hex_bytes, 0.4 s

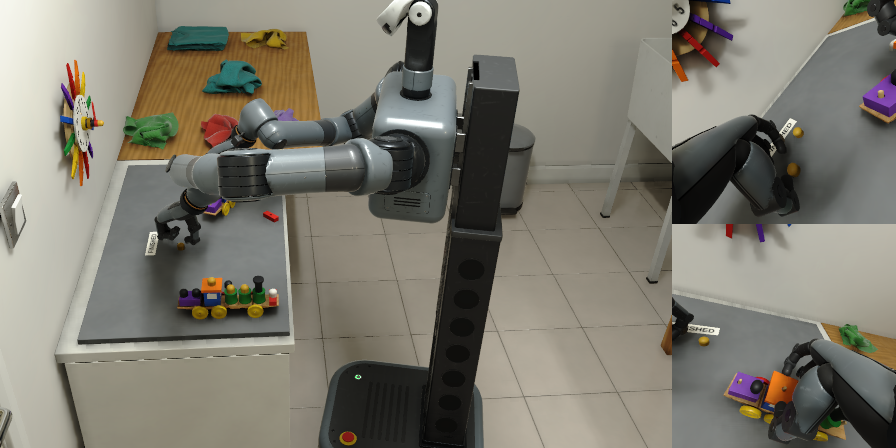R -274 988 1654, -2 98 -20, -89 8 46, 22, tips 17 20 108, 26 71 109, 6 45 64, -14 42 57. L -352 1034 1460, 0 100 0, 95 0 -31, 17, tips 18 -23 107, 26 -69 109, 6 -44 75, -13 -40 67. Base. Camera 1073, 1 55 83, 100 -3 0

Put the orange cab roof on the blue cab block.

7FD80280D800800800EE97FC8027F080C80680E800800800800800800800800800800800800D1C800800800800800800800800800800800800800800800
